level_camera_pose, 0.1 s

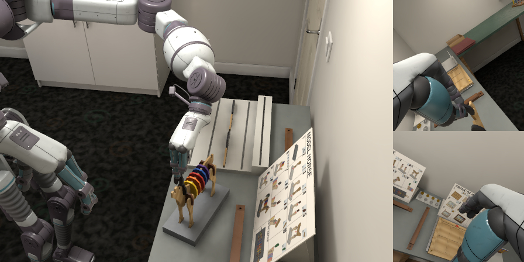R -280 620 550, 1 100 0, 95 -1 -30, 119, tips 21 -14 152, 30 130 154, 6 130 155. L -62 872 847, -11 97 -23, 28 26 93, 0, tips 21 -48 153, 25 -68 155, 9 -56 79. Base. Camera 1152, -1 65 76, 100 2 0
R430655387501600500595499470119t500500500i500500500m500500500 L485718462489597477528526593000t500500500i500500500m500500500 B500500500

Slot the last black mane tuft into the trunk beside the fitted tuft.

R430655388 L485720462488596476528526592000t503487495i502513495m500501501
